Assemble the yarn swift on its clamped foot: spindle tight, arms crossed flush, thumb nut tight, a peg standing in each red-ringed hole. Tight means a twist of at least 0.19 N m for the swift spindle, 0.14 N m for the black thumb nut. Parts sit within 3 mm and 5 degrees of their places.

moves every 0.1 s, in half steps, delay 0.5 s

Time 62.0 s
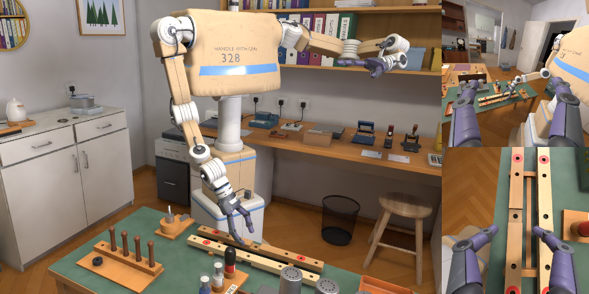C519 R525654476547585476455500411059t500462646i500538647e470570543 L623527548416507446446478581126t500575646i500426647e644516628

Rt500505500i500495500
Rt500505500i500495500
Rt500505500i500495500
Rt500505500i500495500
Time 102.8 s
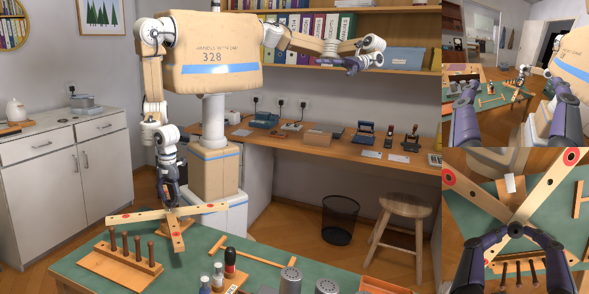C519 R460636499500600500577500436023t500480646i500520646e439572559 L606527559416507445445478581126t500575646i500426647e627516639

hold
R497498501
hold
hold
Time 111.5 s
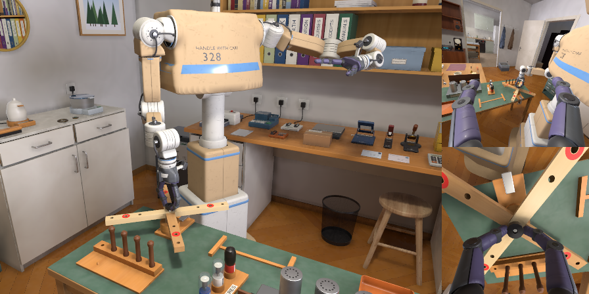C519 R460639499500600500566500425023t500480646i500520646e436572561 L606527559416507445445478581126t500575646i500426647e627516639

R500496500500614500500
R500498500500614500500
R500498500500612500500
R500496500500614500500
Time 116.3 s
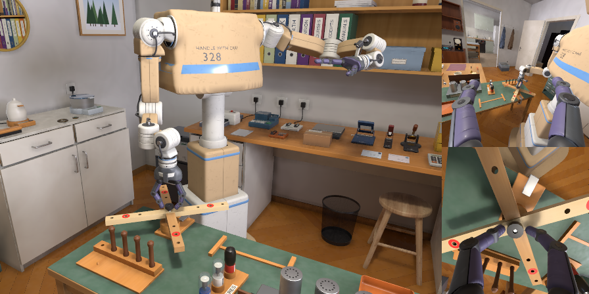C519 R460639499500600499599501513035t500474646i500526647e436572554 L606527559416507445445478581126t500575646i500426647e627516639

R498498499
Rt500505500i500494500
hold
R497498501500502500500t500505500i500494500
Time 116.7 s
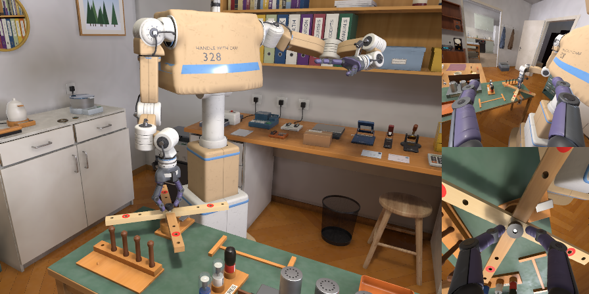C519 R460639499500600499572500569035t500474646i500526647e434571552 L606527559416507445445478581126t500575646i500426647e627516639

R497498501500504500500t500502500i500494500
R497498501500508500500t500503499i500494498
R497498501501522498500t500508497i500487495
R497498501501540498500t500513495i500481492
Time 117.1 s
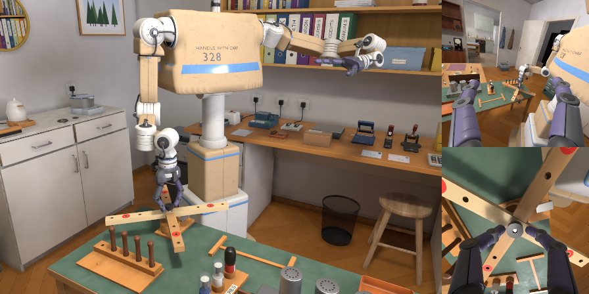C519 R460639499500600499572500569031t500476646i500523647e434571551 L606527559416507445445478581126t500575646i500426647e627516639

R497498501500572500500t500513495i500481492
R497498501500600500500t500514495i500481492
R497496503500612500500
R498496504500614500500i500481493
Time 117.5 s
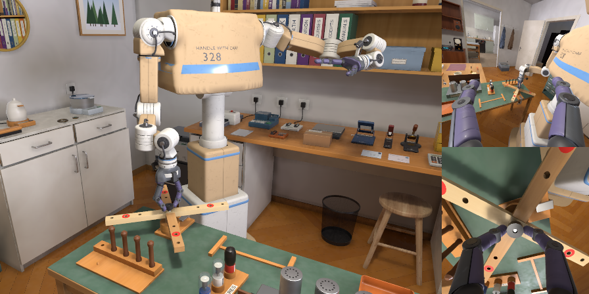C519 R460639499500600499574501567026t500478646i500521647e435571552 L606527559416507445445478581126t500575646i500426647e627516639

R499498502500614500500
R498498504500616500500
R498496504500614500500
R499498502498616499500
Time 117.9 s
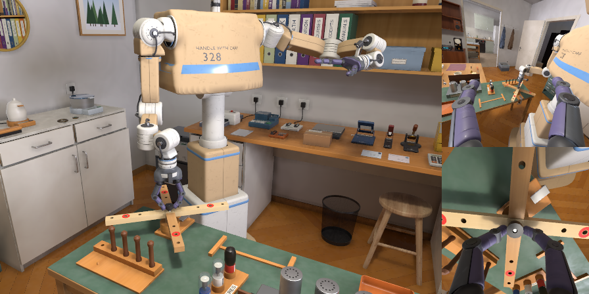C519 R460639499500600500599500513024t500479646i500519646e436572557 L606527559416507445445478581126t500575646i500426647e627516639

R501498503498616499500
R501496503500614500500
R501498503500616500500
R502498501500614500500
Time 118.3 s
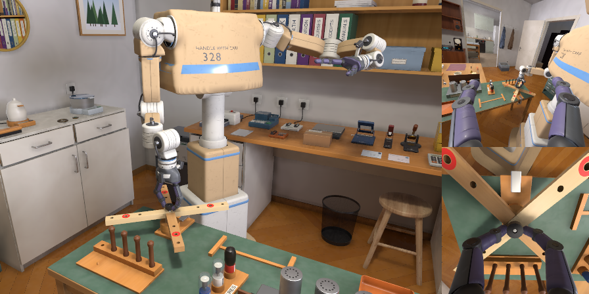C519 R460639499500600500582500442024t500479646i500520646e436572560 L606527559416507445445478581126t500575646i500426647e627516639

R502496501498614499500
R502498501498614499500
R502498501500614500500
R501496498500612500500
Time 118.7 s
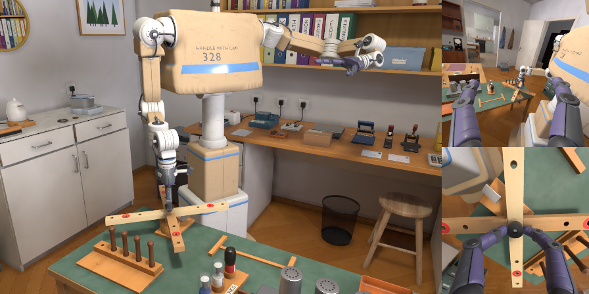C519 R459639499500600500499500400024t500479646i500520647e436572562 L606527559416507445445478581126t500575646i500426647e627516639

R501498498500614500500
R501498498498616499500
R501496498498614499500
R499498497500618500500
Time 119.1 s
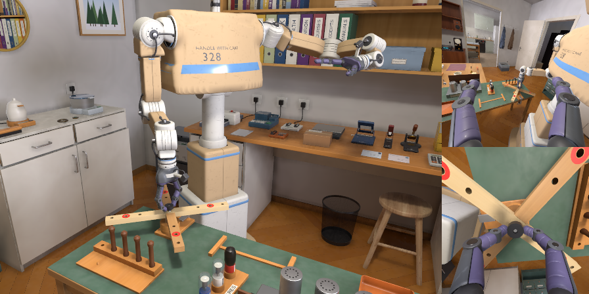C519 R459639499500600500424500435024t500479645i500520647e436572562 L606527560416507445445478581126t500575646i500426647e627516639

R499498497500618500500
R499498497500616500500
R499498497500616500500
R496498498500616500500e517498481
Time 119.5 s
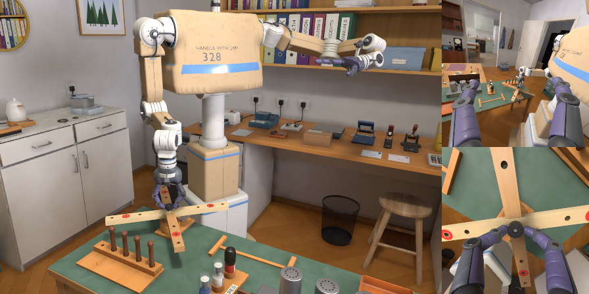C519 R460639499500600500401500513024t500480645i500520647e438572560 L606527560417507445445478581126t500575646i500426647e627516639

R496498498500614500500e510498487
R496498498500608500500e507498488
R497498501500566500500
R497498501500526500500
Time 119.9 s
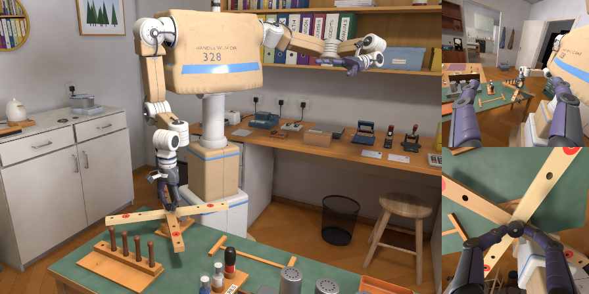C519 R460639499501600500437501577024t500480645i500520647e442572557 L606527559417507445445478581126t500575646i500426647e627516639

Rt500510497i500483494
Rt500506498i500489496
Rt500504499i500493498
R496498500500498500500t500502499i500497499
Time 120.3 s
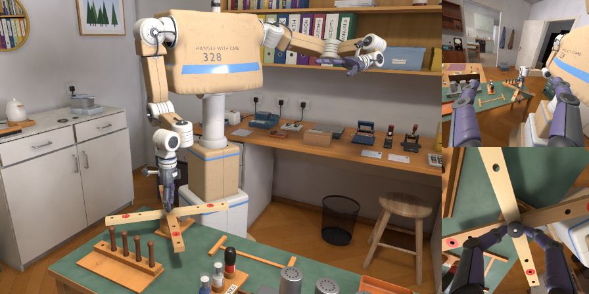C519 R460639499501600499514500599024t500480645i500520647e445571555 L606527559416507445445478581126t500575646i500426647e627516639

R496498500500488500500t500499500i500501500
R497498501500448500500t500497500i500503500
R497498501500406500500t500496500i500504500
R497498501500388500500
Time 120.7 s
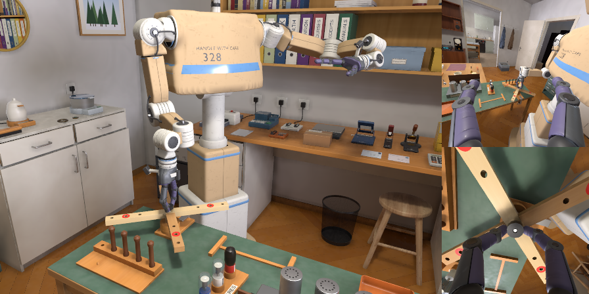C519 R460639499500600499526500597025t500479646i500520647e445571555 L606527559416507445445478581126t500575646i500426647e627516639

R497498501500382500500i500503500
R498498499498382499500
R497498501498382499500
R497498501500382500500
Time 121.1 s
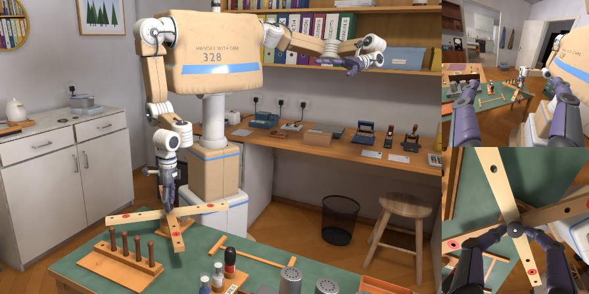C519 R460639499500600500489500599031t500476646i500523647e442572556 L606527559416507445445478581126t500575646i500426647e627516639

R497498501500382500500
R498498499501384498500
R497498501501382498500
R497498501501382498500
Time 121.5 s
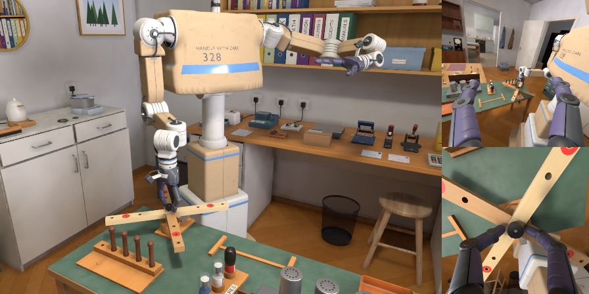C519 R460639499500600500423500563035t500474646i500526647e439572558 L606527559416507445445478581126t500575646i500426647e627516639

R497498501501384498500t500499500
R497498501501382498500
R497498501498384499500
R498498499498384499500
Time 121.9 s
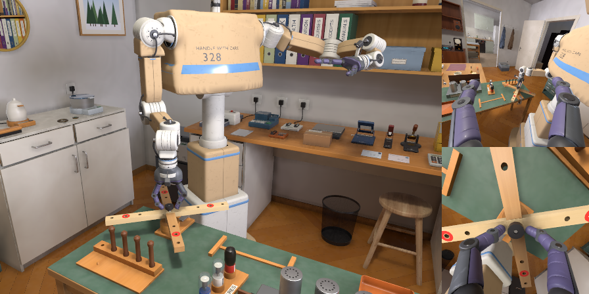C519 R460639499499600500405499469035t500474646i500526647e436572561 L606527559416507445445478581126t500575646i500426647e627516639

R498498499500382500500
R499498502503382499500
R497498501501384498500e505498483
R498498499500384500500
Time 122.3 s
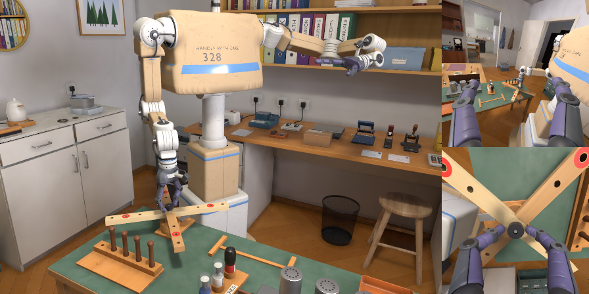C519 R460639499500600500462499407036t500473646i500526647e436572562 L606527559416507445445478581126t500575646i500426647e627516639

R497498501500382500500
R497500501500382500500
R497498501502382501500
R497498501502382501500
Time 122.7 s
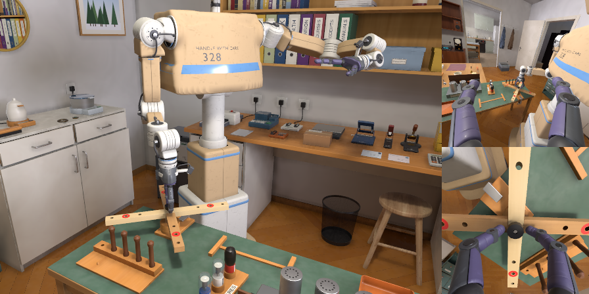C519 R460639499500600499547500412036t500473646i500526647e436572561 L606527559416507445445478581126t500575646i500426647e627516639

R498498499503384499500
R497498501501384498500e500500478
R497498501500388500500e500500489
R497500501500432500500
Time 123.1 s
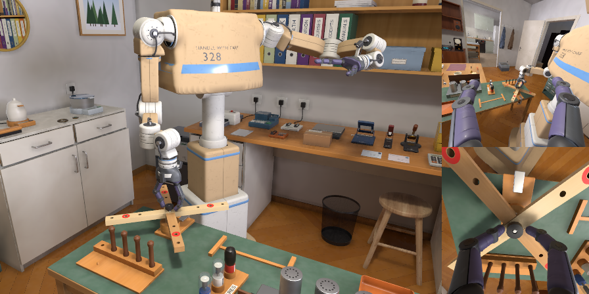C519 R460639499500600499598500481036t500473646i500526647e435571556 L606527559416507445445478581126t500575646i500426647e627516639

R497498501500474500500
R497498501
hold
Rt500505500i500494499
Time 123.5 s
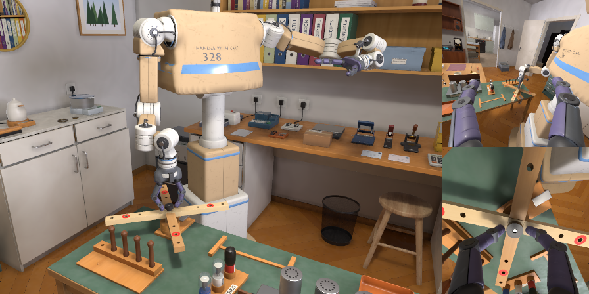C519 R460639499500600499585500553036t500473646i500526647e435571552 L606527559416507445445478581126t500575646i500426647e627516639

R497498501500502500500
Ri500494500
R497498501500504500500i500495500
R497498501500510500500t500502499i500497499
R497498501500522500500t500508498i500490497
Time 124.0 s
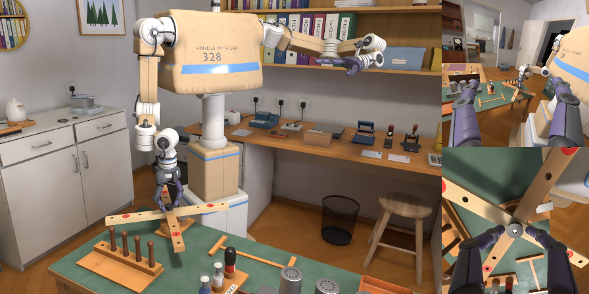C519 R460639499500600499571500570036t500473646i500526647e434571551 L606527559416507445445478581126t500575646i500426647e627516639

R498498499501540498500t500513496i500484494
R498498499501570498500t500514496i500482493
R497498501500598500500t500514495i500481492
R497498501500612500500i500481493
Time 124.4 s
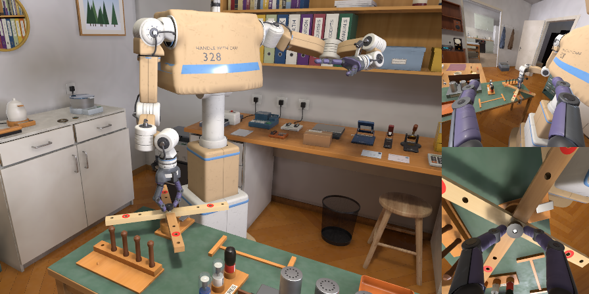C519 R460639499500600499573500568027t500477646i500521647e434571551 L606527559416507445445478581126t500575646i500426647e627516639

R497498501500614500500
R497498501500612500500
R499498502498614499500
R499498502498614499500
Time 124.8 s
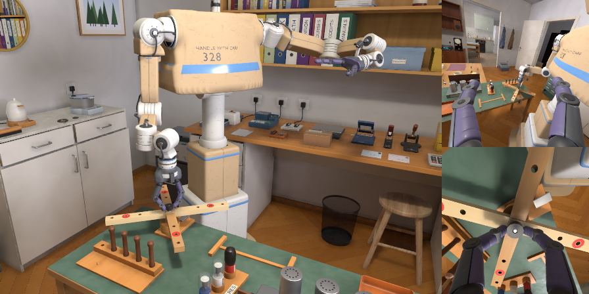C519 R460639499500600500594500534024t500479646i500520646e436572555 L606527559416507445445478581126t500575646i500426647e627516639

R497498501500614500500
R499498502500614500500
R499498502500612500500
R498498499500614500500
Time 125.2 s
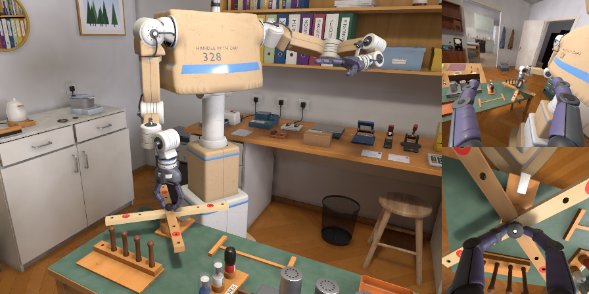C519 R460639499500600500588500452024t500479646i500520646e436572560 L606527559416507445445478581126t500575646i500426647e627516639

R500498500500614500500
R500498500499614502500
R500498500499614502500
R500498500498614499500
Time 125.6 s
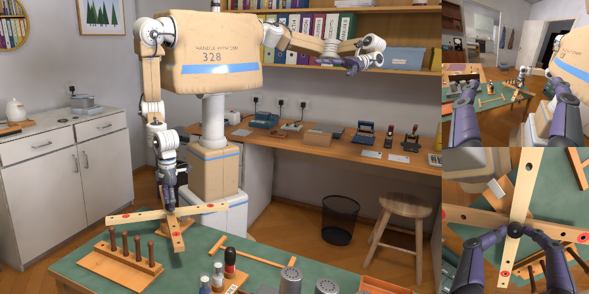C519 R460639499500600500522500402024t500479646i500520646e436572562 L606527559416507445445478581126t500575646i500426647e627516639

R500498500498616499500
R498498499500614500500
R498498499500612500500
R498498499500612500500
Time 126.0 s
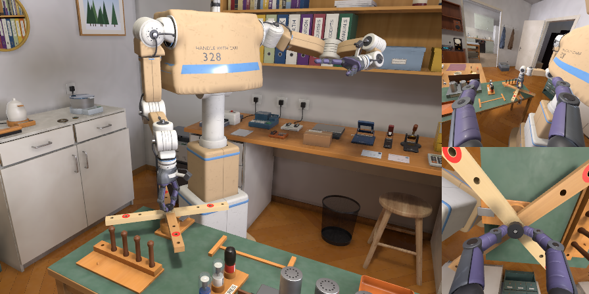C519 R460639499500600500450500414024t500480646i500520646e436572562 L606527560416507445445478581126t500575646i500426647e627516639

R498498499500614500500
R498498499500614500500
R498498499500614500500
R498498499500612500500
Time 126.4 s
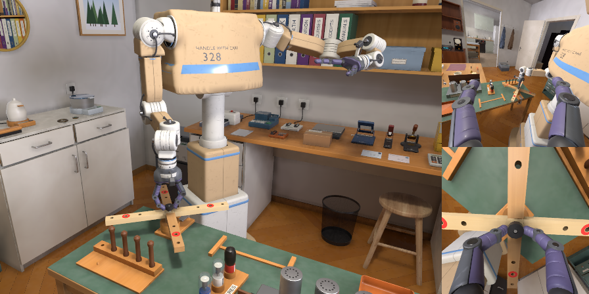C519 R460639499500600500400500492024t500480645i500520646e438572560 L606527560416507445445478581126t500575646i500426647e627516639

R498498499500612500500e518498482
R498498499502612501500e512498487
R497498501502606501500e511498489
R497498501500568500500
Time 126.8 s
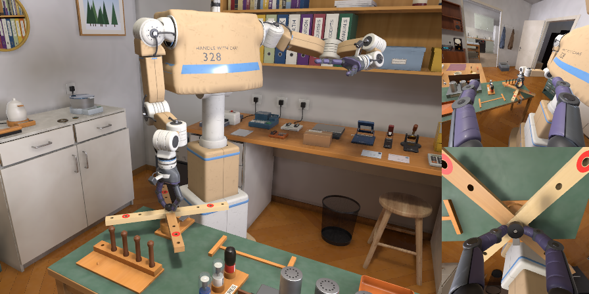C519 R460639499500600500421501562024t500480646i500520646e441572558 L606527559417507445445478581126t500575646i500426647e627516639

hold
R497498501500504500500
hold
Rt500509497i500485494
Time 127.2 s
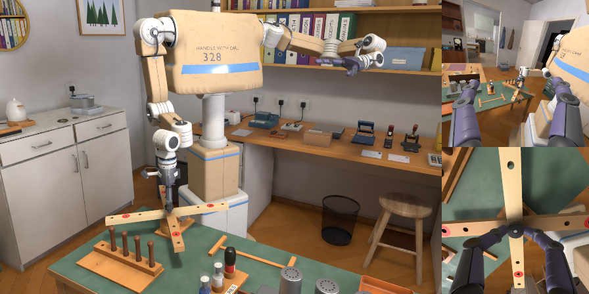C519 R460639499500600500493500600024t500480645i500520646e445571555 L606527559416507445445478581126t500575646i500426647e627516639

R497498501500498500500t500503499i500495498
R497498501500488500500t500499500i500501500
R498498499500448500500t500497500i500503500
R498498499500406500500t500496500i500504500
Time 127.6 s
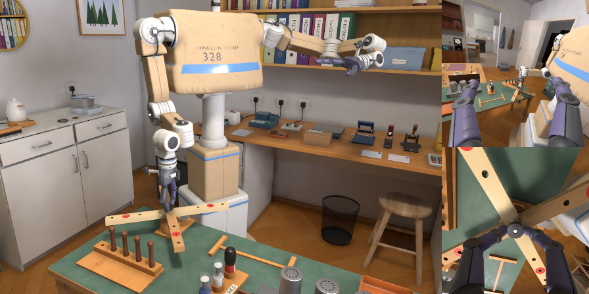C519 R460639499500600500524500597024t500480646i500520646e446571555 L606527559416507445445478581126t500575646i500426647e627516639

R497498501500384500500
R496498500498384499500i500503500
R497498501499384497500
R499498502501384498500
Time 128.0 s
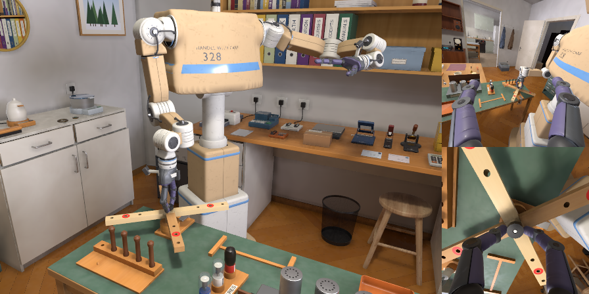C519 R460639499500600500516500599027t500478646i500521646e446571555 L606527560416507445445478581126t500575646i500426647e627516639

R499498502500384500500
R496498500498386499500t500499500
R496498500499384497500
R497498501501382498500
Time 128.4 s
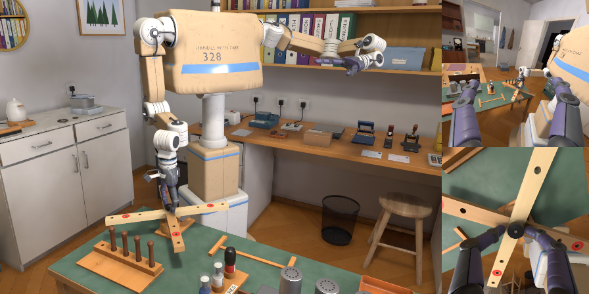C519 R460639499500600500437500578034t500474646i500525646e440571558 L606527559416507445445478581126t500575646i500426647e627516639

R499498502500384500500
R498498499500384500500
R498498499500384500500
R497498501501384498500
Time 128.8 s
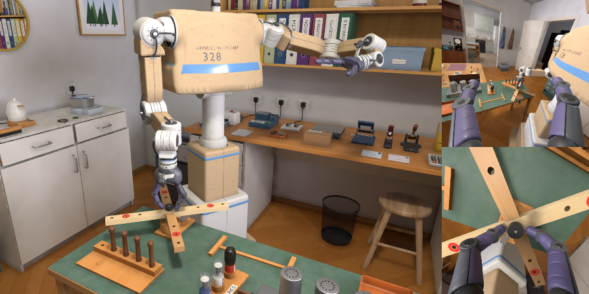C519 R460639499500600500400500490036t500474646i500526646e437571561 L606527559416507445445478581126t500575646i500426647e627516639

R497500501501382498500
R497500501501384498500
R497498501500384500500
R498498499500384500500
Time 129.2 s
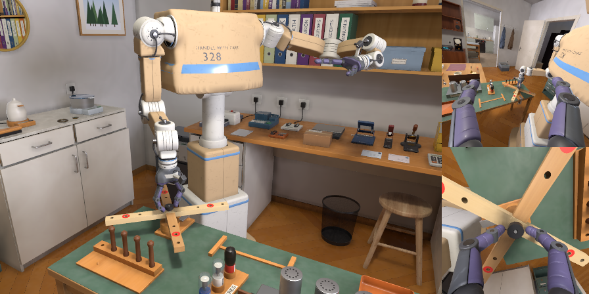C519 R460639499499600500443499418036t500473646i500526646e436571562 L606527559416507445445478581126t500575646i500426647e627516639

R498498499500384500500
R497498501501384498500e504502476
R497498501501382498500
R497498501502382501500
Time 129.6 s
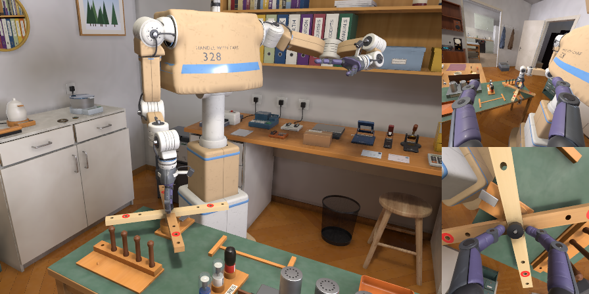C519 R460639499500600500527500404036t500473646i500526646e435571561 L606527559416507445445478581126t500575646i500426647e627516639

R497498501502382501500
R497498501500386500500
R497498501500384500500e496498477
R497500501502394501500e501498487
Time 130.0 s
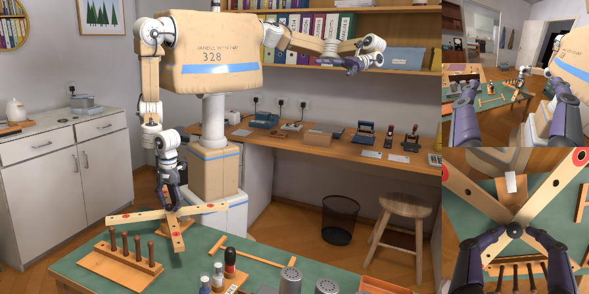C519 R460639499500600499586499449036t500473646i500526646e435572559 L606527559416507445445478581126t500575646i500426647e627516639

R498498499502432501500
R498498499501476498500
hold
hold
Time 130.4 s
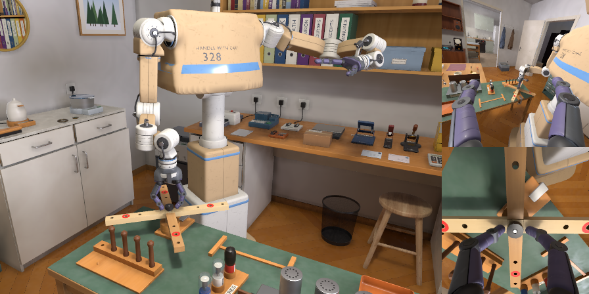C519 R460639499500600499590501544036t500473646i500526646e434571552 L606527559416507445445478581126t500575646i500426647e627516639

R497498503500502500500t500505500i500495500
hold
R497498501500504500500
R498498499500510500500t500505500i500495500
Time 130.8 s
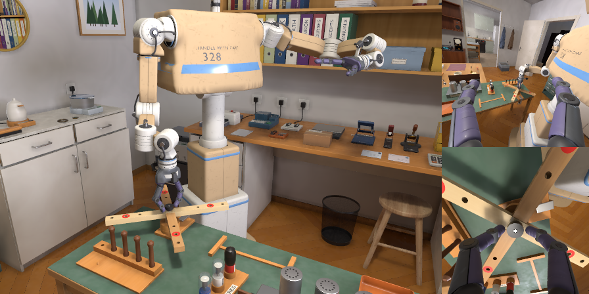C519 R460639499500600500572500569036t500473646i500526646e434571551 L606527559416507445445478581126t500575646i500426647e627516639

R497498501500522500500t500499500i500495500
R497498501500538500500t500504499i500493498
R499498502500566500500t500515494i500478491
R498498499500592500500t500526488i500465481
R498498499498604499500t500529486i500462478
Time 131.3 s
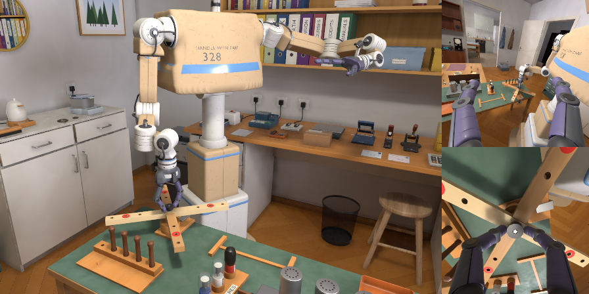C519 R460639499500600500574500567027t500478646i500522647e434571551 L606527559416507445445478581126t500575646i500426647e627516639

R497498501498604499500t500529486i500462478
R498496499500604500500
R498496499500606500500
R497496501498604499500
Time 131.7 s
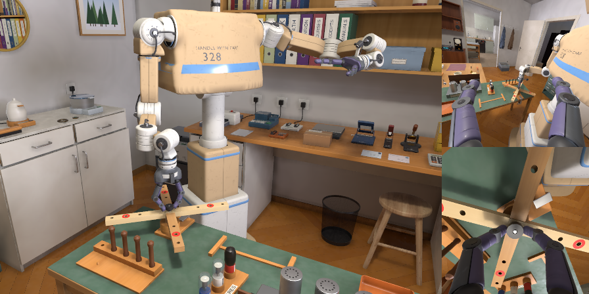C519 R460639499500600500594500534023t500479646i500519646e435571555 L606527560416507445445478581126t500575646i500426647e627516639

R497496501498604499500
R497498501500606500500
R498498499500604500500
R497496501500604500500
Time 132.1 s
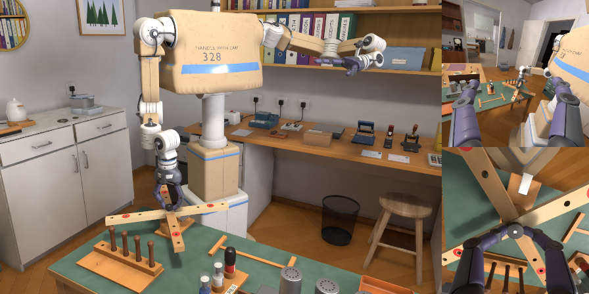C519 R460640499500600501591500458022t500480645i500519646e436572559 L606527560416507445445478581126t500575646i500426647e627516639

R497496501500602500500
R499498502500604500500
R497498501500604500500
R497496501500590500500
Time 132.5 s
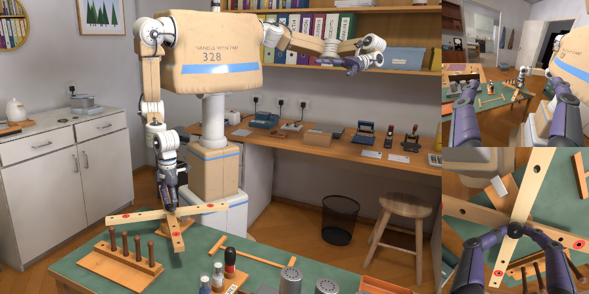C519 R460640499500600500544500410022t500480645i500519646e436572561 L606527559416507445445478581126t500575646i500426647e627516639

R499496502500574500500
R499498502500556500500
R497498501500544500500
R497496501500540500500
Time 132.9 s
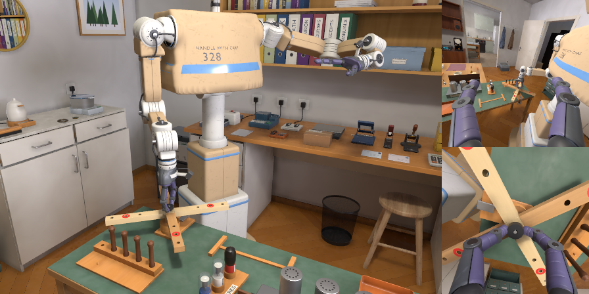C519 R460640499500600500458500409022t500480645i500519646e437571562 L606527559416507445445478581126t500575646i500426647e627516639

R500496500500540500500
R500498500500538500500
R497496501500538500500
R497496501500538500500
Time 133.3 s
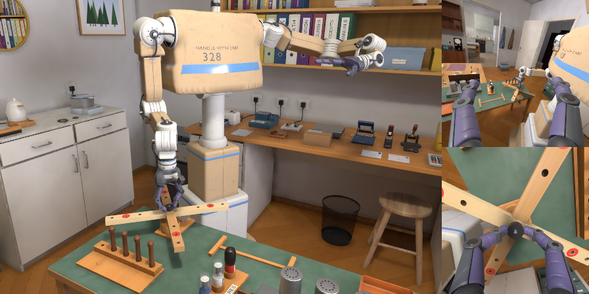C519 R460640499500600500419500442022t500480645i500519646e437572562 L606527559416507445445478581126t500575646i500426647e627516639

R500498500500540500500
R497496501500538500500
R497496501500538500500
R498498499500540500500
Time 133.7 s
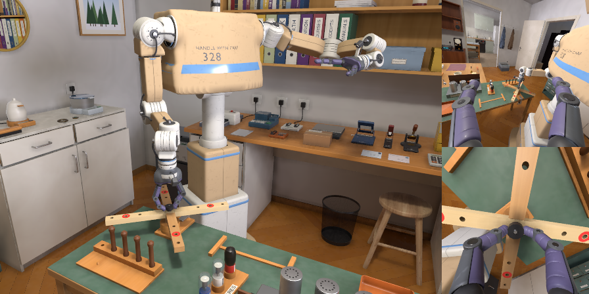C519 R460640499500600500406500465022t500481645i500519646e437572561 L606527559416507445445478581126t500575646i500426647e627516639

R497496501500540500500
R497496501500528500500
R498498499501520498500
R497498501500496500500
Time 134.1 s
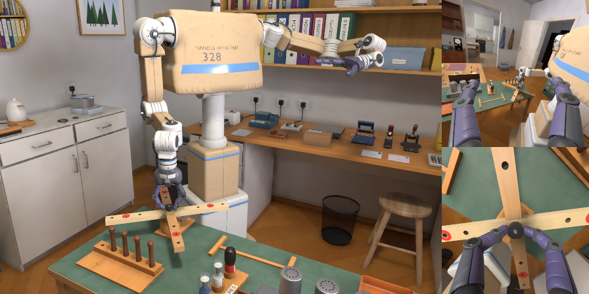C519 R460640499500600500400500497022t500480645i500519646e438572560 L606527559416507445445478581126t500575646i500426647e627516639

hold
hold
hold
hold
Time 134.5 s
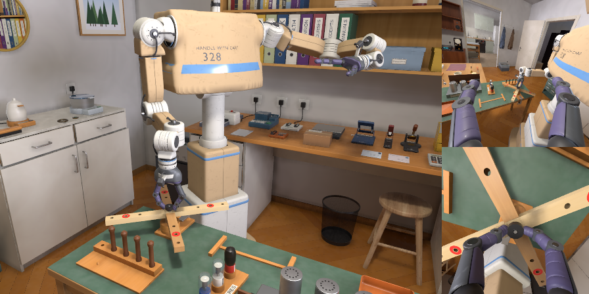C519 R460640499500600500402500520022t500480645i500519646e439572559 L606527559416507445445478581126t500575646i500426647e627516639

hold
hold
Re491500507
hold
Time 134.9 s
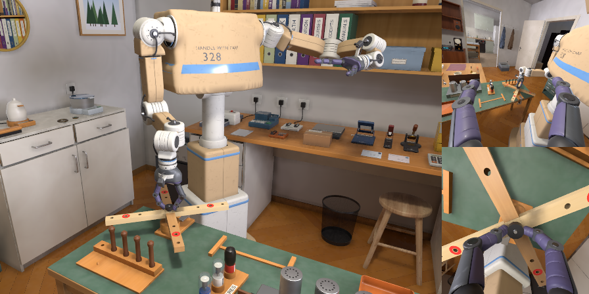C519 R460640499499600500402499518022t500481645i500519646e439572559 L606527559416507445445478581126t500575646i500426647e627516639

Re490500509
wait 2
Rt500518493i500473488
Rt500504499i500493498
Rt500498500i500501500
